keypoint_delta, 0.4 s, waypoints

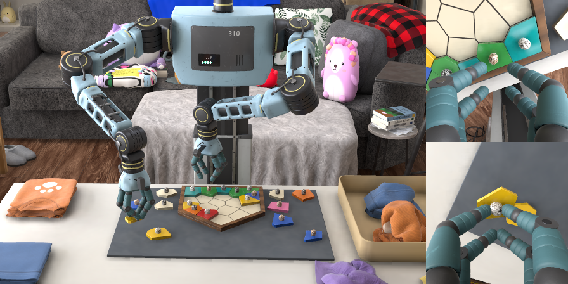R -214 875 1564, 4 100 -6, 84 0 54, 11, tips 19 -14 130, 19 13 131, -19 6 128, -19 -6 128. L -11 879 1832, 3 100 6, -90 0 44, 25, tips 18 20 131, 19 -20 131, -19 -19 131, -19 20 131. Base. Camera 1755, 0 39 92, 100 0 0

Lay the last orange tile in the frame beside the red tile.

R604493583498500514486500483t500509497i500484493m500492496r500508496 L645500497494500501504500503t500501500i500500500m500501500r500500500 B500500500
